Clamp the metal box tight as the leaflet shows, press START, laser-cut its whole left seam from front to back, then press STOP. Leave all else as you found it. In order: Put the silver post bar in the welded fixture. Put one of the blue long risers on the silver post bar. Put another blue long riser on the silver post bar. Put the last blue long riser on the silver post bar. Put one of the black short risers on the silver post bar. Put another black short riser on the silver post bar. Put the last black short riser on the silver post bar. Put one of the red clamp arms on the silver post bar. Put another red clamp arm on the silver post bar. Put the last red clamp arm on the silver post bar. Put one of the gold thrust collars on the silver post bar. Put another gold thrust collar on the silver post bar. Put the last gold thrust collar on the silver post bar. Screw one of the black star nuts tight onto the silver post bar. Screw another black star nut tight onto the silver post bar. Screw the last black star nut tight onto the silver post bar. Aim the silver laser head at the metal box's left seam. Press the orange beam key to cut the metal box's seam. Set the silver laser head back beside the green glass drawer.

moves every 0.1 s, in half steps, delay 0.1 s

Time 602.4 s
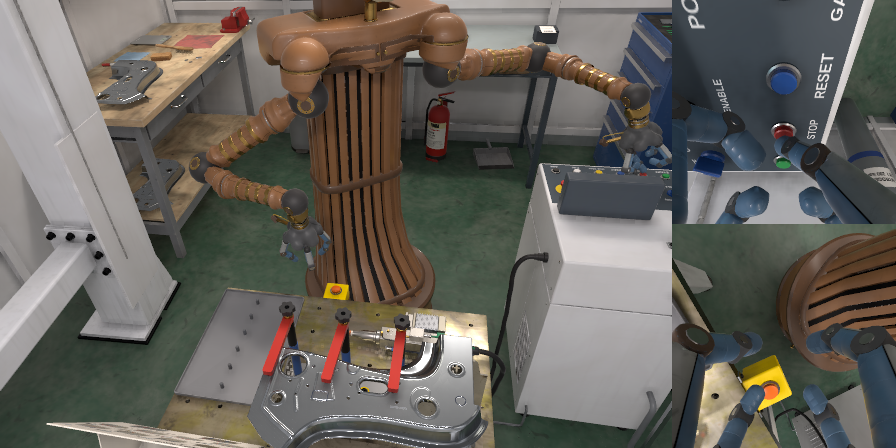C538 R459781561505597524597490521070t500455679i545500679m500545679r455500679e374717608 L755739603536593492450526583014t500500678i534500632m500466632r466500632e680672700

L497508500t500501501
L497502500
L497494500
L497476500t500503502
L494458501t500504502
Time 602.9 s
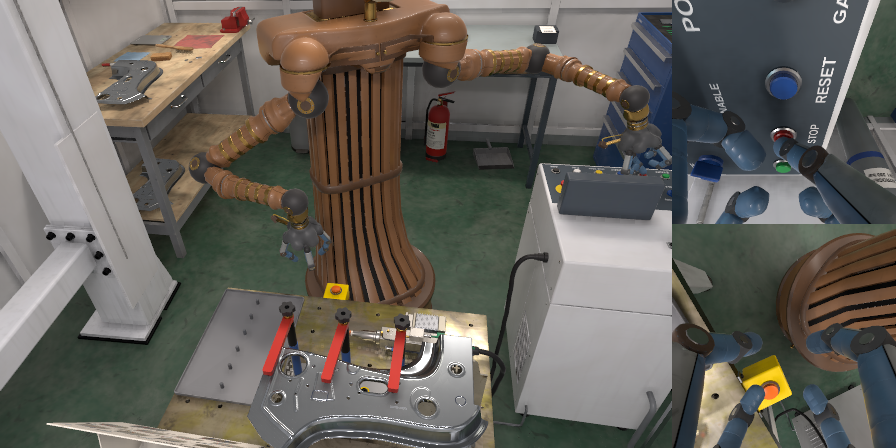C538 R459781561505597524597490521070t500455679i545500679m500545679r455500679e374717608 L754740603537593492450526583013t500498678i534500632m500466632r466500632e680671700

L486444499t500501501e502464504
L474436494
L457426489t500499499
L446420485t500500499
L444418484502502501500t500500499e503452500
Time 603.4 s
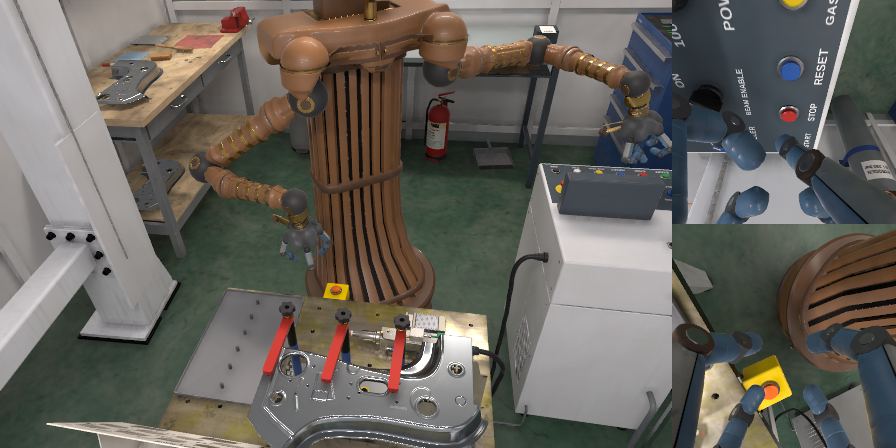C538 R459781561505597524597490521070t500455679i545500679m500545679r455500679e374717608 L748723601537593492450527583014t500500679i534500632m500466632r466500632e680662702

L448422485502508504500e502452497
L460438489505518509500e503460492
L473456492507528513500e506466487
L481466492509532515500
L482466494509532515500
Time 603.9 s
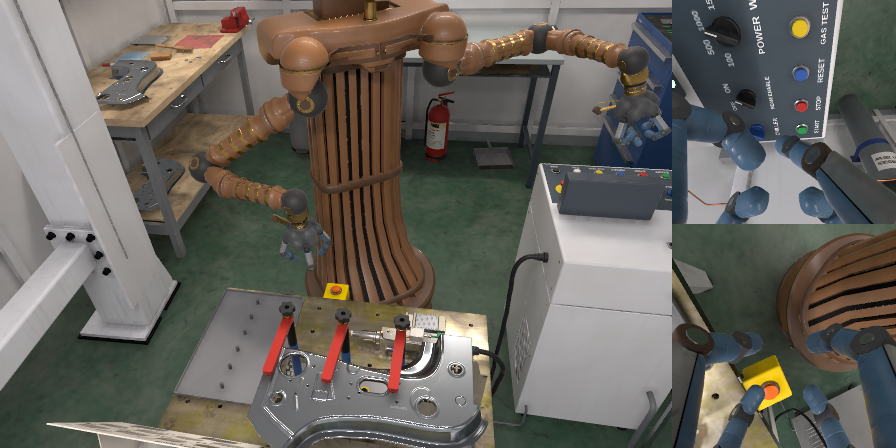C538 R459782561505597524597490521070t500455679i545500679m500545679r455500679e374717608 L737707597529595491463520591015t500500679i534500632m500466632r466500632e681652700

L481464495509532515500
L479464494510532513500
L479464494510532513500
L479466494510532516500
L481466492510532516500e510474472
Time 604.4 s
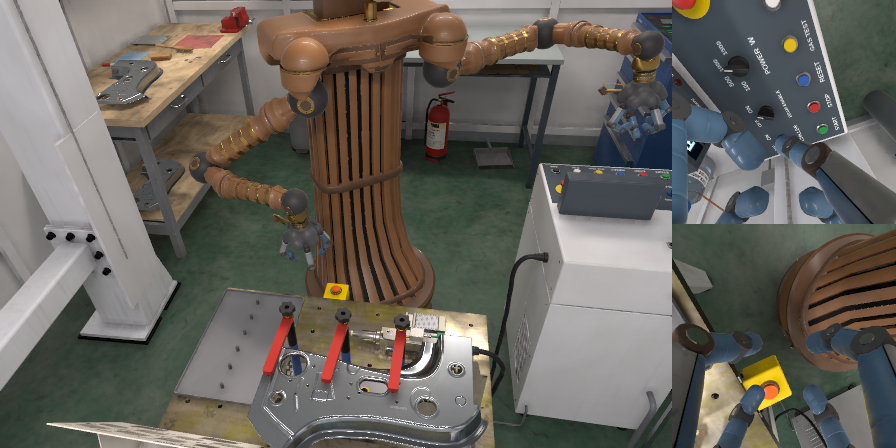C538 R459781561505597524597490521070t500455679i545500679m500545679r455500679e374717608 L731698596514599493491508599015t500500679i534500632m500466632r466500632e683646694

L481466492510532513500
L482468494508528512500
L484472495507524511500
L487478497507518508500
L491486498503512505500
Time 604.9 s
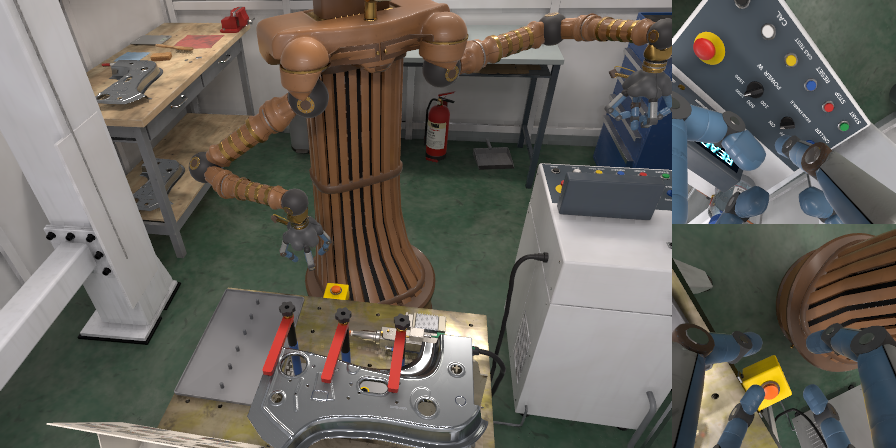C538 R459781561505597524597490521070t500455679i545500679m500545679r455500679e374717608 L727690594501600499517501598015t500500679i534500632m500466632r466500632e685641687

hold
hold
hold
hold
Lt500500501i500500501r499500501
Lt500516507i504500513m500495513r495500513
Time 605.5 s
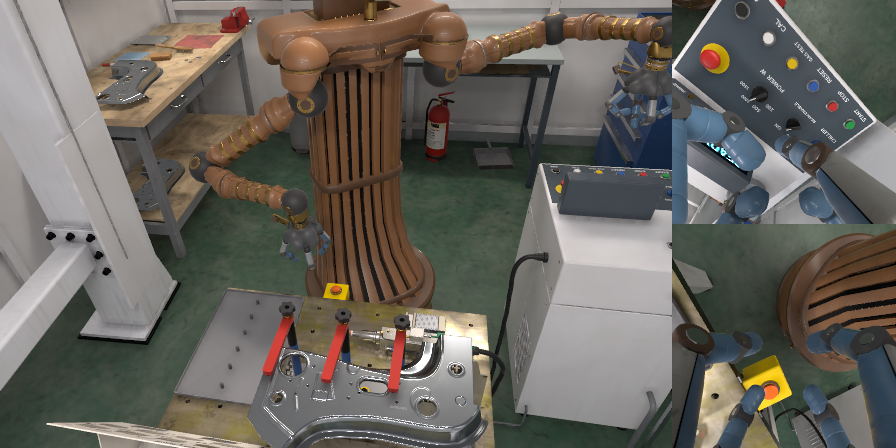C538 R459781561505597524597490521070t500455679i545500679m500545679r455500679e374717608 L726689593500600500521500598015t500501679i534500632m500466632r466500632e686641687

Lt500552513i524500537m500475537r476500537
Lt500580508i555500546m500444546r445500546
Lt500588494i569500532m500431532r431500532
Lt500559489
hold
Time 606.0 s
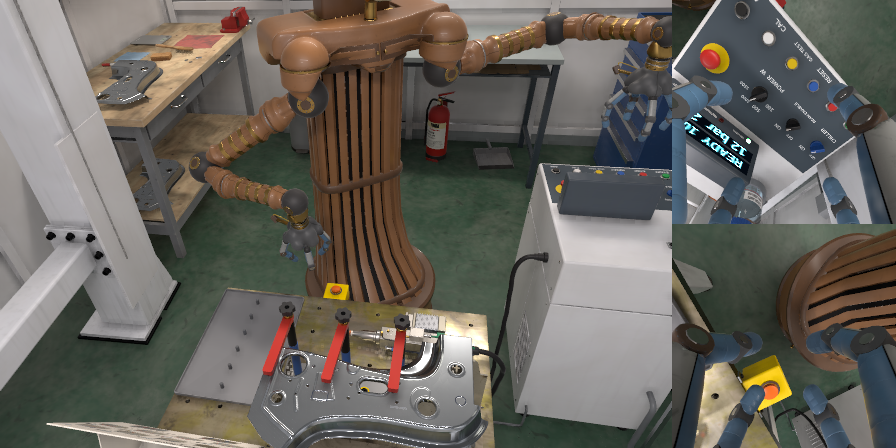C538 R459781561505597524597490521070t500455679i545500679m500545679r455500679e374717608 L726689593500600500521500598178t500597684i601500680m500399680r399500680e686641687

Lt500513495i509500499m500491499r491500499
hold
hold
hold
hold
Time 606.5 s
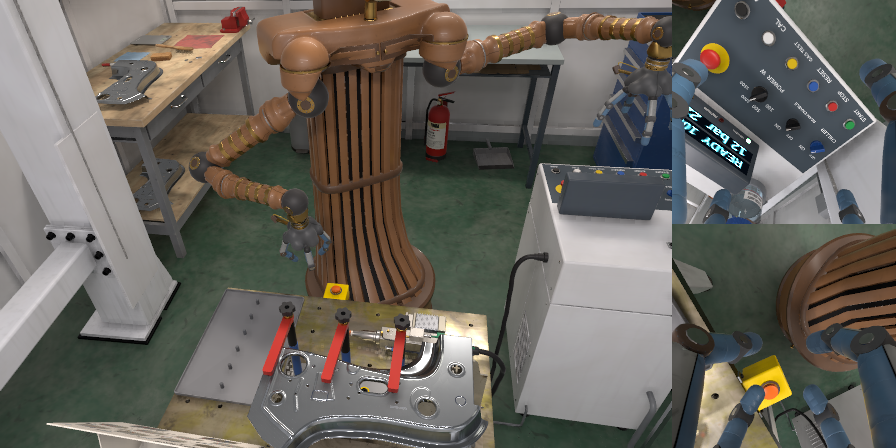C538 R459781561505597524597490521070t500455679i545500679m500545679r455500679e374717608 L726689593500600500521500598195t500610679i610500679m500390679r390500679e686641687

hold
hold
hold
hold
hold
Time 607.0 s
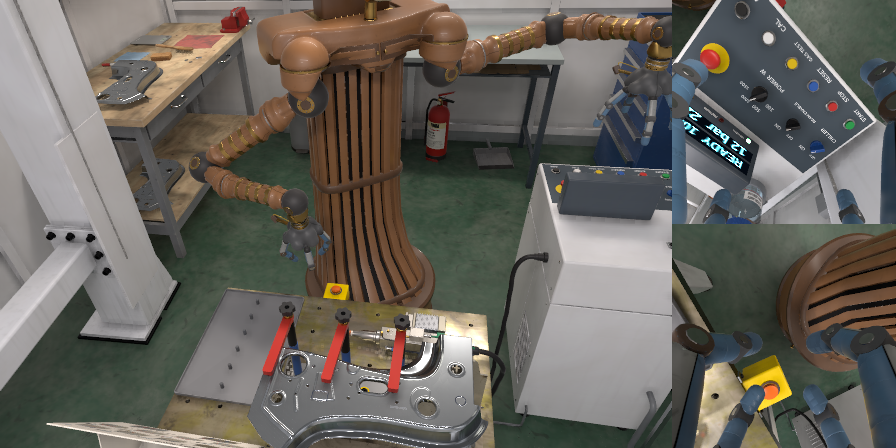C538 R459781561505597524597490521070t500455679i545500679m500545679r455500679e374717608 L726689593500600500521500598195t500610679i610500679m500390679r390500679e686641687

hold
hold
hold
hold
hold
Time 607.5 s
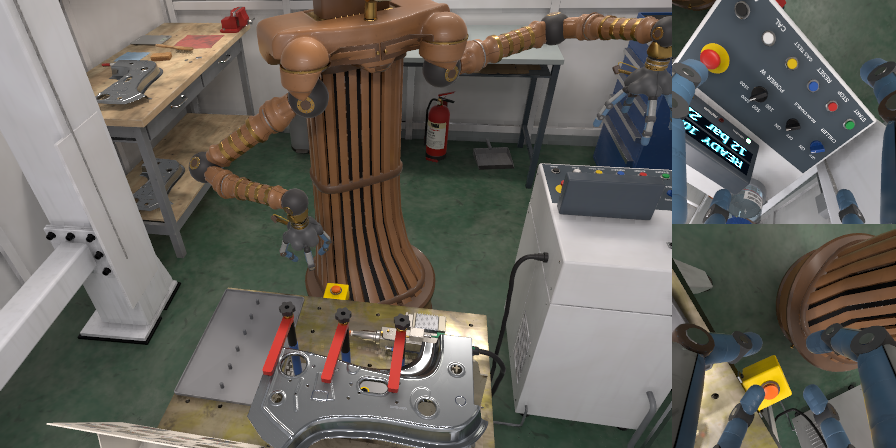C538 R459781561505597524597490521070t500455679i545500679m500545679r455500679e374717608 L726689593500600500521500598195t500610679i610500679m500390679r390500679e686641687

done
